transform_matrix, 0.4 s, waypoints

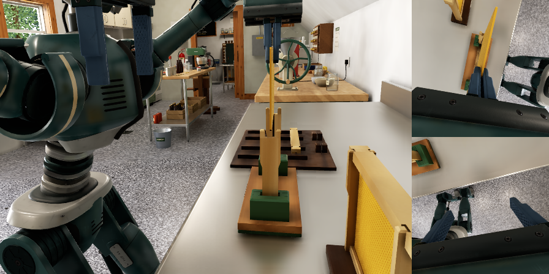R 299 -353 1206, -1 1 -100, -1 -100 0, 110. L 457 -32 1205, 0 -35 -94, -100 0 0, 2. Base. Camera 478 -732 1224, -22 94 -25, 98 21 -4
right matrix: 1.000 -0.009 -0.008 0.299 -0.009 -1.000 0.005 -0.353 -0.008 -0.005 -1.000 1.206; gripper: 0.110
left matrix: 0.003 -1.000 0.005 0.457 -0.937 -0.005 -0.350 -0.032 0.350 -0.003 -0.937 1.205; gripper: 0.002
base: 0.000 0.000 0.000

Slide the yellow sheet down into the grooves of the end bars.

right matrix: 1.000 -0.001 0.000 0.299 -0.001 -1.000 0.001 -0.353 0.000 -0.001 -1.000 1.206
left matrix: 0.001 -1.000 0.005 0.457 -0.938 -0.003 -0.348 -0.032 0.348 -0.005 -0.938 1.195; gripper: 0.000
